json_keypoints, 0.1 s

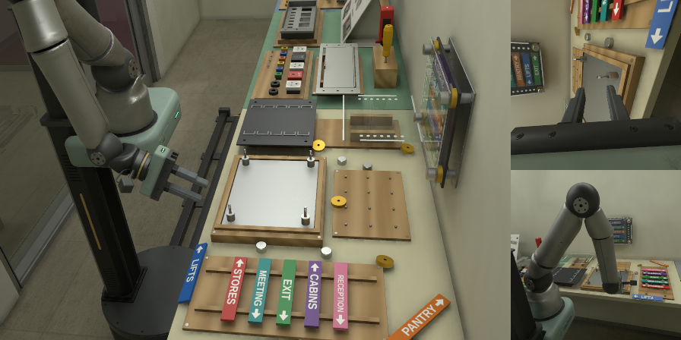R 314 -297 103, 89 -2 -46, -45 -18 -87, 31. Base. Camera 605 -1140 786, -15 79 -59, 99 14 -7
{"arm": {"points": [206.9, -294.9, 157.7, 325.1, -292.4, 125.3, 302.3, -301.6, 80.9]}, "base": [0.0, 0.0, 0.000]}

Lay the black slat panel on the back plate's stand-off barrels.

{"arm": {"points": [196.7, -296.0, 132.6, 318.7, -294.0, 118.9, 302.1, -300.4, 69.7]}}
